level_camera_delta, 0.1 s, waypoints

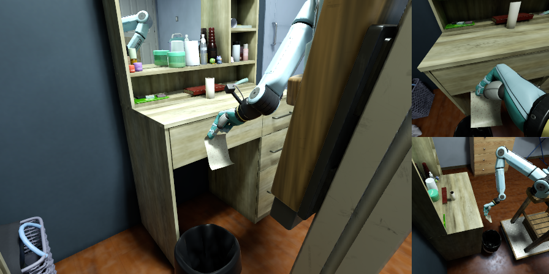R 7 309 798, -65 75 -8, -16 -3 99, 0, tips 12 42 125, 16 52 126, 6 45 63, -10 43 57, -22 42 51. Camera 1002, -1 37 93, 100 4 0

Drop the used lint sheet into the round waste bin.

R469602461500476500501t504513496i502486495m500500500r500500500l500500500
